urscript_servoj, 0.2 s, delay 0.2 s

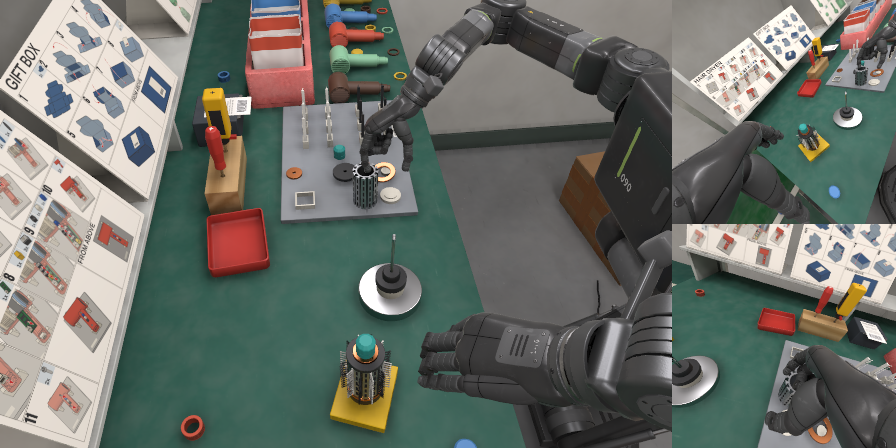R joints 89 62 -79 118 -109 67 -105, 473 -188 145, -2 38 -92, 99 -12 -7, 40, tips 15 9 125, 15 84 126, 7 44 74, -10 40 66, -21 39 59. L joints 94 64 -45 88 101 -100 3, 436 351 334, -9 -15 -98, -86 50 0, 96, tips 15 12 123, 21 -106 124, 4 -106 125, -13 -107 122, -28 -104 102. Torso joints 322. Base. Camera 594 593 840, -1 -67 -74, -100 6 -3
servoj([1.5602, 1.0801, -1.3825, 2.0632, -1.9097, 1.1642, -1.8369]) # right
rq_move(150) # right
set_thumb([0.015, 0.009, 0.125]) # right
set_index([0.015, 0.084, 0.126]) # right
set_middle([0.007, 0.044, 0.074]) # right
set_ring([-0.010, 0.040, 0.066]) # right
set_little([-0.021, 0.039, 0.059]) # right
servoj([1.6345, 1.1145, -0.7911, 1.5319, 1.7666, -1.7480, 0.0585]) # left
rq_move(0) # left
set_thumb([0.015, 0.012, 0.123]) # left
set_index([0.021, -0.106, 0.124]) # left
set_middle([0.004, -0.106, 0.125]) # left
set_ring([-0.013, -0.107, 0.122]) # left
set_little([-0.028, -0.104, 0.102]) # left
set_torso([0.322])
set_base([0.000, 0.000, 0.0000])

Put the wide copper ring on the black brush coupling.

servoj([1.5043, 1.2925, -1.3690, 1.9926, -1.7968, 1.1084, -2.1098]) # right
set_thumb([0.015, 0.010, 0.125]) # right
set_base([0.000, 0.000, -0.0003])
